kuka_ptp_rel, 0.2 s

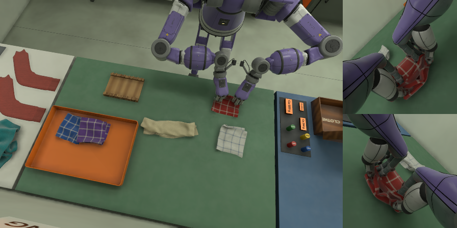R joints 90 24 -91 120 22 -83 76, 427 50 24, 4 0 -100, 93 36 4, 0, tips 17 38 125, 22 54 126, 3 51 126, -12 47 122. L joints 95 61 -97 133 25 -59 68, 428 138 25, 5 0 -100, -93 36 -5, 2, tips 15 -38 124, 22 -55 126, 4 -54 125, -13 -49 122. Torso joints 399. Base. Camera 961 -140 971, -37 -5 -93, -18 98 2

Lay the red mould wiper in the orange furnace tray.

R: PTP_REL {A1 1.04, A2 -0.12, A3 1.33, A4 0.68, A5 2.19, A6 -1.29, A7 -0.70}
R: GRIP(0.5)
L: PTP_REL {A1 1.35, A2 0.53, A3 0.88, A4 1.16, A5 2.28, A6 -0.99, A7 -0.86}
L: GRIP(0.0)
